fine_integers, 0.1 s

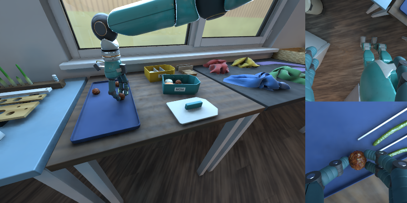R 531 -234 32, 0 -1 -100, 53 -85 1, 24, tips 0 -20 145, 12 21 147, -12 22 146. L 298 239 424, 0 0 -100, 0 -100 0, 126, tips 0 75 145, 12 -74 147, -12 -74 147. Base. Head -46 36. Camera 169 -63 266, 57 -58 -58, -72 -70 0
53094,-23386,3193,30133,8618,-29,2419,0,-1991,14547,1151,2102,14678,-1152,2173,14642,29829,23895,42425,-31403,3,-18,12610,0,7515,14544,1152,-7406,14654,-1151,-7406,14654,0,0,0,-7991,6219

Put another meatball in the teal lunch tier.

53094,-23386,4993,30131,8616,-29,937,0,-1593,14441,1152,1793,14606,-1151,1876,14592,29820,23898,42433,-31404,3,-23,12610,0,7515,14544,1152,-7406,14654,-1151,-7407,14654,1,-4,0,-7987,6219
